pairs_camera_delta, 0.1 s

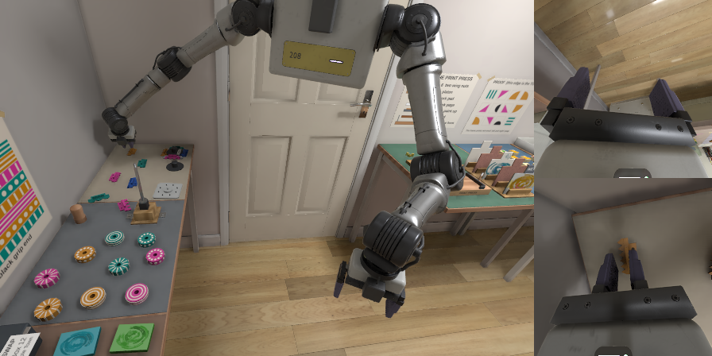R -637 -158 1214, -16 44 88, 98 -3 19, 20. L 201 246 551, -8 83 56, 93 27 -26, 94. Base. Camera 645, 8 -83 -56

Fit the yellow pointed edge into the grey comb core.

R: position x=+0 y=+0 z=+1 rotation rx=+0.0 ry=+0.0 rz=+0.1 | base forward=+0 left=+0 turn_left=+0.0
